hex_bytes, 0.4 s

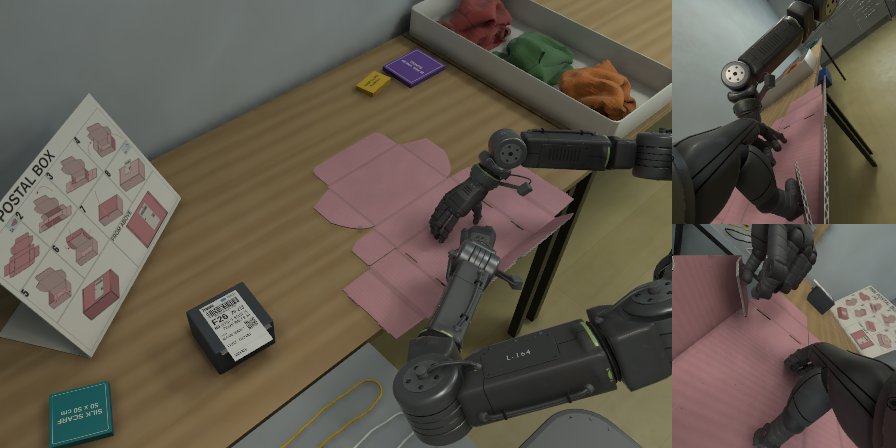R 270 1063 949, -2 100 0, -85 -2 -53, 81, tips 13 -8 103, 18 89 104, 3 90 105, -11 90 102, -24 88 86. L 293 1018 834, 9 96 28, -28 29 -91, 25, tips 14 -14 90, 14 -66 91, 5 -36 62, -8 -33 56, -18 -33 50. Base. Camera 1076, 1 74 67, 100 -1 0

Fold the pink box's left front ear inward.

8008008008008008002258008008008008008008037FC80C80080080080080080059D8915647FC7FB7F4B297EF7FF800800800800800800800800800800800800800800800800
